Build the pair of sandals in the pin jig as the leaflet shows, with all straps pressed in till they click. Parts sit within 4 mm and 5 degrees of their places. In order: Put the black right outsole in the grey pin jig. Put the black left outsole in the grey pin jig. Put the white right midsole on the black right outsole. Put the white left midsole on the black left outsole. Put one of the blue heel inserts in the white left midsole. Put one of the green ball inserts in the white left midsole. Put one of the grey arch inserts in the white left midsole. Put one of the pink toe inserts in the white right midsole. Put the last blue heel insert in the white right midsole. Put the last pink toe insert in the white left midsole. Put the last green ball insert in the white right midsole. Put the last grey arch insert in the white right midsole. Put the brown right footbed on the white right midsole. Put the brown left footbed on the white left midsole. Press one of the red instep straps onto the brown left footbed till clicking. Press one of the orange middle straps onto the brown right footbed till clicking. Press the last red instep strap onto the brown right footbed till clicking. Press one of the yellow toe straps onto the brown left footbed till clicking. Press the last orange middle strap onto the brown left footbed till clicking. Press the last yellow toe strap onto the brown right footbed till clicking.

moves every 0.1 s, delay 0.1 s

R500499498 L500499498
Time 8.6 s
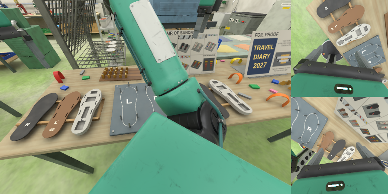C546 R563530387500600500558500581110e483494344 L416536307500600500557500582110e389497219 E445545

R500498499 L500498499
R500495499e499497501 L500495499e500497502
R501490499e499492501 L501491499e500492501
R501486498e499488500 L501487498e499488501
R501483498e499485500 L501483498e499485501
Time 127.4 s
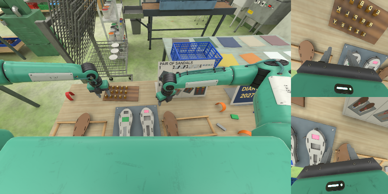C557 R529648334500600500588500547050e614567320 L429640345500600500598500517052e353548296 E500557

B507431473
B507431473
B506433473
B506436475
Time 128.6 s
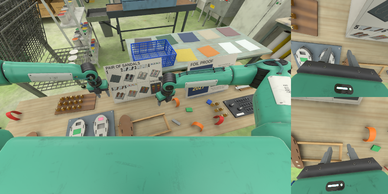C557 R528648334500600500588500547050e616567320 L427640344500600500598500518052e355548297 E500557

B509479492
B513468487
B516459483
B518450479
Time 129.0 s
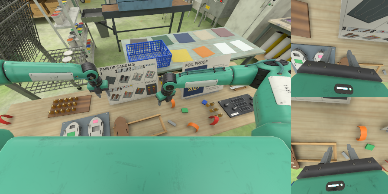C557 R530648335500600500588500547050e616567320 L429640345500600500598500517052e356548296 E500557

B521445477
B522439475
B523437474
B524435473
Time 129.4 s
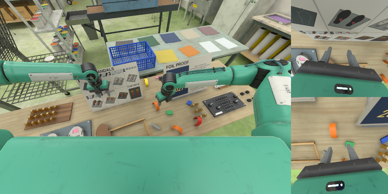C557 R529648334500600500588500547050e613567319 L428640345500600500598500517052e353548295 E500557

B524436472
B523438473
B521442476
B520447478
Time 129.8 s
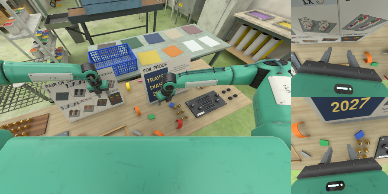C557 R528648334500600500588500547050e612567319 L428640344500600500598500517052e352548294 E500557

B517454481
R499499499 B514464484
B510474489
B507484493
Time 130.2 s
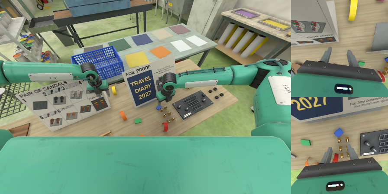C557 R528648334499600500588501547050e614567319 L428640344500600500598500518052e353548296 E500557

hold
hold
hold
hold
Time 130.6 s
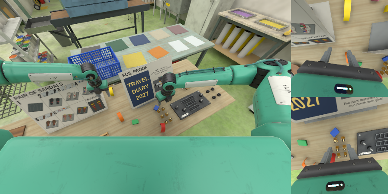C557 R528647334500600500588500547050e617567320 L428640344500600500598500518052e357548297 E500557

hold
hold
hold
hold
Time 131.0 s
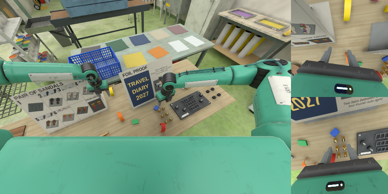C557 R528648334500600500588500547050e617567320 L428640344500600500598500517052e356548297 E500557

R500498499
R500491499
R500486499500499500510
R498489501500494500500
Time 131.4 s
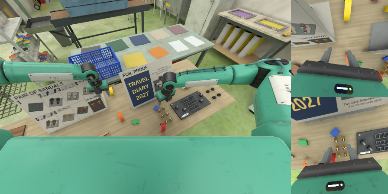C557 R528645334500600500588500547050e617566320 L428640344500600500598500517052e357548297 E500557

R495499503500488500500
R491512505500480500500
R489524507500475500500
R488531507500473500500e480512510
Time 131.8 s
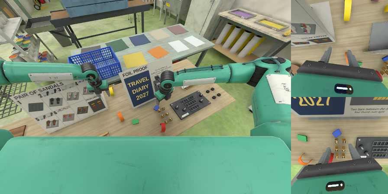C557 R525647336500600500576500565060e615566321 L428640345500600500598500517052e357548298 E500557

R488533507500474500500e479512510
R491532505501480501500
R495529502501488501500
R498522500501494500500
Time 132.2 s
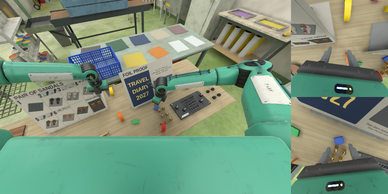C557 R521661339500600500551500586060e608571325 L428640344500600500598500517052e357548297 E500557

R501515499
R501508499
hold
hold
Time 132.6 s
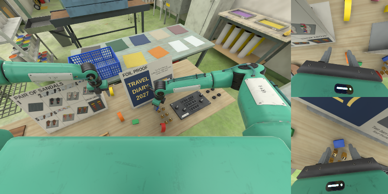C557 R521667339500600500548499588060e606575325 L428640344500600500598500517052e357548297 E500557

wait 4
R500505499
R499512499
R499516498
R500516499
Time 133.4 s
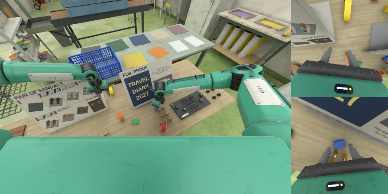C557 R521669339500600500548500587060e605577325 L428640344500600500598500517052e357548297 E500557

R501512499
R501508499
R501503499
hold
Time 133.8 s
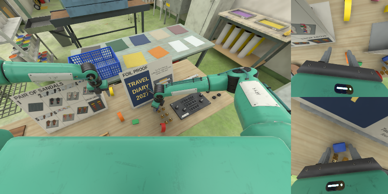C557 R520675339500600500548500588060e604580324 L428640344500600500598500517052e357548297 E500557

hold
R501499499500500500477
hold
hold
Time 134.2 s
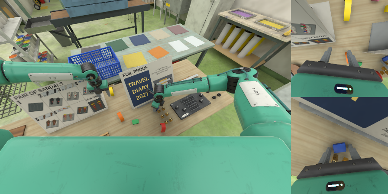C557 R520675339500600500548500588048e604581324 L428640344500600500598500517052e357548297 E500557

hold
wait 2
R500488499e501491502 L501488499
R501476499e504485502 L501476501
R502466496500502500500e508481501 L503462508
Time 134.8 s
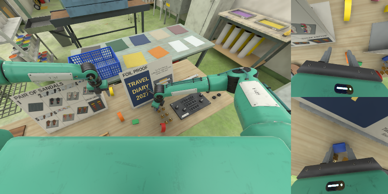C557 R520674339500600500548500588041e604579324 L428639344500600500598500518052e356547297 E500557

R505463490499506500500e513482498 L506454518
R511462481499513500500e518483494 L511456535500499500500
R517467473500518500500e523485490 L514466549
R517478472500518500500 L517479559500499500500
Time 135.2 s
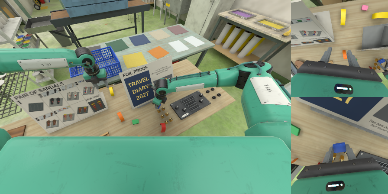C557 R523659335500600500557500582041e610572324 L430622353500600501598500518052e359540299 E500557

R514488476500516500500 L518488564500498500500
R508499484499511500500 L518496565
R504506491499506500500 L518499565e548504539
R502506496 L518500560501499500500
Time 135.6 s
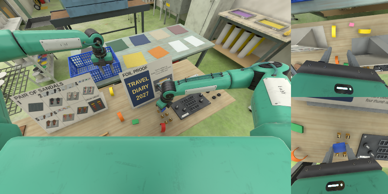C557 R528653326500600500574500567041e617570319 L437615379500600500598500520052e373539314 E500557

R501502498 L517500553501498501500
L515501541
L512500529501499500500
L509502513
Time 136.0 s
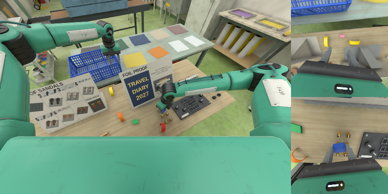C557 R528655324500600499575500566041e617571319 L444615402500600499598500522052e392542326 E500557

L507507500
L505523492
L504540491
L503556492500499500500
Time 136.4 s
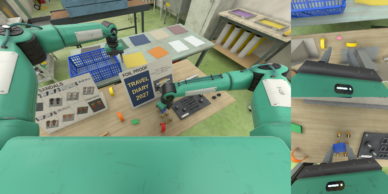C557 R528655325500600500575500566041e617571319 L448620404500600500597500522052e396545328 E500557

L503564494e511532506
L501566496
L501563497
L500554497
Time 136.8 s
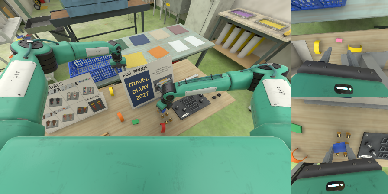C557 R528655325500600499575500566041e617571319 L449645402500600500597500523052e399557330 E500557

L500544498
L500529499
L500517499
L500507499
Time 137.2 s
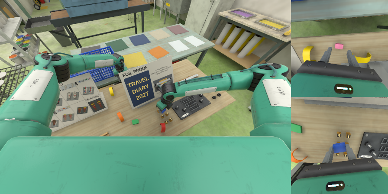C557 R528655325500600499575500566041e617571319 L449665402500600500597500523052e403569330 E500557

hold
hold
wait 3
L500498498
hold
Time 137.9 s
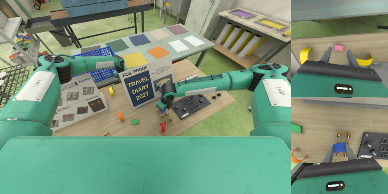C557 R528655325500600499575500566041e617571319 L449667402500600500597500523052e404571331 E500557

hold
hold
L500505498500499500500
L500511497500498500500
L499516497500498500500
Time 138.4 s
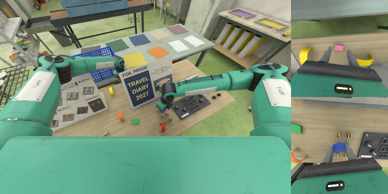C557 R528655325500600499575500566041e617571319 L449668402500600500597500524052e404571331 E500557

L499515498
L499512498
L500508498
L500503499
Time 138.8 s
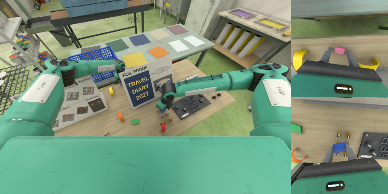C557 R528655325500600499575500566041e617571319 L448675401500600500597500525052e406575330 E500557

hold
hold
L500499499500500500477
hold
hold
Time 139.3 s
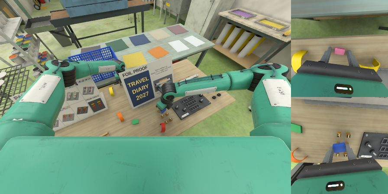C557 R528655325500600499575500566041e617571319 L449675401500600500597500525049e406576330 E500557

hold
hold
hold
L500488498
L500475499
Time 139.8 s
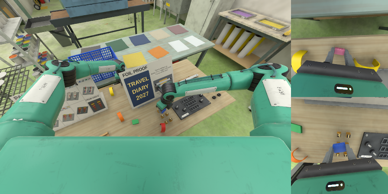C557 R528655325500600499575500566041e617571319 L449675401500600500597500525033e406576330 E500557

L499458500
L500446499e489468501
L500435498e488461500
L500431498
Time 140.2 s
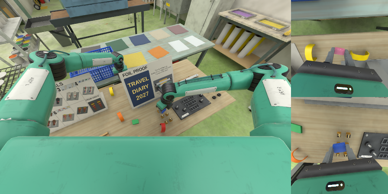C557 R528655325500600499575500566041e617571319 L449657401500600500597500525033e401566330 E500557

L501430498
L501431497
L501432496
L501435495
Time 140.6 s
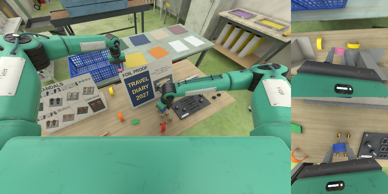C557 R528655325500600499575500566041e617571319 L449628401500600500597500525033e395550328 E500557

L503444494e500471496
L503456493e502476497
L504470491e500485497
L503483487e497492497
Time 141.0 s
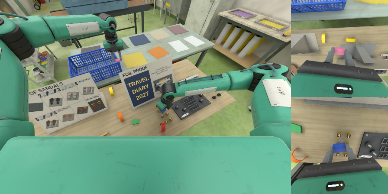C557 R528655325500600499575500566041e617571319 L450606398500600500597500525033e393537326 E500557

L499493475e487494492
L494497462e475496485
L488498447e465497478
L484499438500500500500e461495472
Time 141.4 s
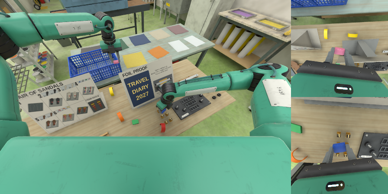C557 R528655324500600499575501566041e617571319 L449604386500600500597500525033e386533321 E500557

L482503434
L483509434
L484524441
L487539451e478516482
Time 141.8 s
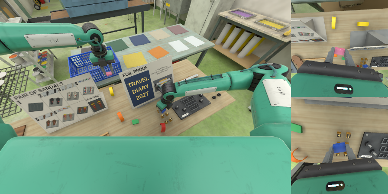C557 R528655325500600499575500566041e617571319 L442606360500600501597500525033e369532308 E500557

L491552464e486520491
L494557476e495523500
L497553486
L499542493
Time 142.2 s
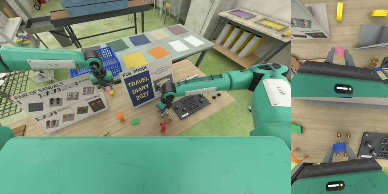C557 R529655325500600499575500566041e617571319 L438628347500600500597500525033e362540303 E500557

L500528496
L500517498
L500508499
hold
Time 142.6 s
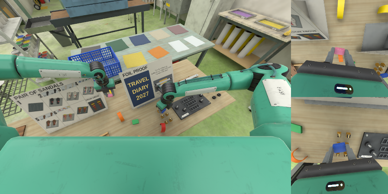C557 R528655325500600499575500566041e617571319 L438640346500600500597500525033e363547305 E500557

hold
L501498499
hold
hold
hold
L501499499
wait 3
B499501500
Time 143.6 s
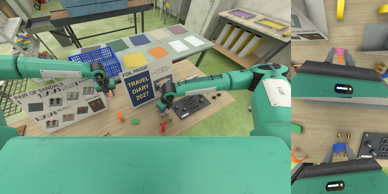C557 R528655325500600499575500566041e617571319 L438640346500600500597500525033e363547305 E500557

B497505501
B493511503
B489518504
B485523505
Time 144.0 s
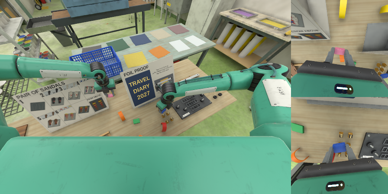C557 R528655324500600499575501566041e617571319 L438640345500600500597500525033e363547305 E500557

B482529507
B478534508
B475539509
B473543510
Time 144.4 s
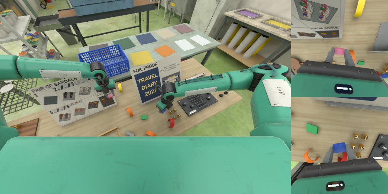C557 R528655325500600499575501566041e619571320 L438640345500600500597500525033e365547306 E500557

B470548512
B467551512
B465554513
B462558514
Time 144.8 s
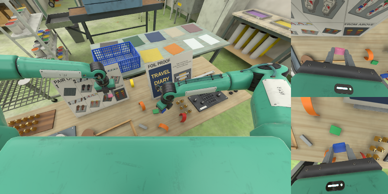C557 R528655325500600499575500566041e620571320 L438640346500600500597500525033e366547307 E500557

B461561515
B461561514
B460562515
B459562515
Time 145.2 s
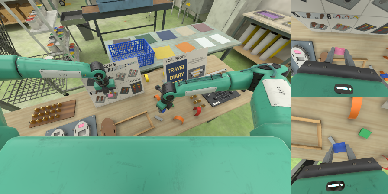C557 R529655325500600500575500566041e621571321 L438640346500600500597500525033e367547308 E500557

B459563515
B460563515
B461562515
B462559514
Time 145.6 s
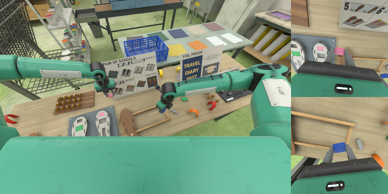C557 R528655325500600500575500566041e621571321 L438640346500600500597500525033e367547308 E500557

B463557513
B465555513
B467551512
B470547512
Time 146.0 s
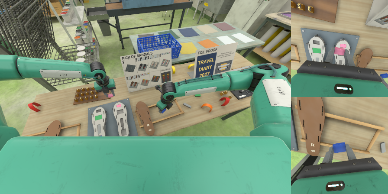C557 R529655325500600500575500566041e620571320 L438640346500600500597500525033e366547308 E500557

B472543511
B476538509
B479532507
B483527506
